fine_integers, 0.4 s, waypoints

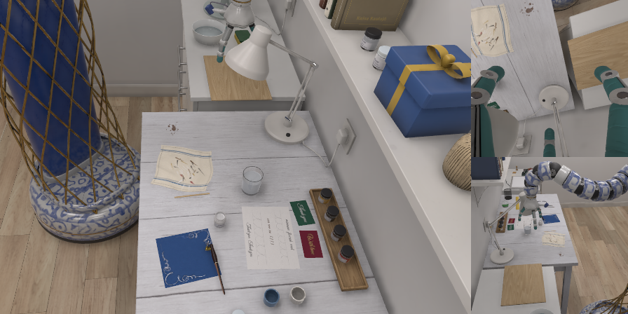R 602 246 314, 1 0 -100, 2 100 0, 139, tips 0 -78 147, 67 39 147, -67 39 147. Camera 1215 -680 994, -35 59 -73, 79 60 10
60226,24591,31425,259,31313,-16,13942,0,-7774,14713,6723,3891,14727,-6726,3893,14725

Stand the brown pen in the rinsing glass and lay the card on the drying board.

52884,22165,26432,3985,29813,-1342,10539,0,-6351,14672,5011,2965,14692,-5017,2866,14690
